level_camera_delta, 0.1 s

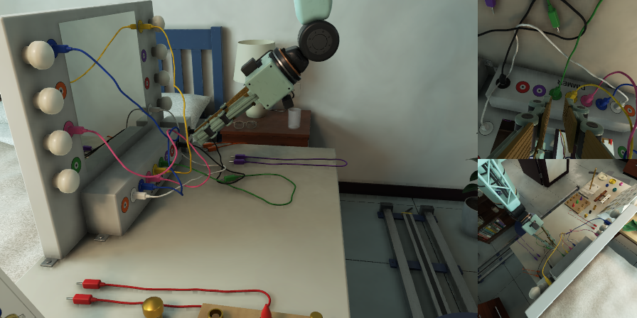R -91 333 911, -77 64 5, -5 2 -100, 21. Camera 479, -1 41 91, 100 2 0

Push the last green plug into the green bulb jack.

R541497518498481500500
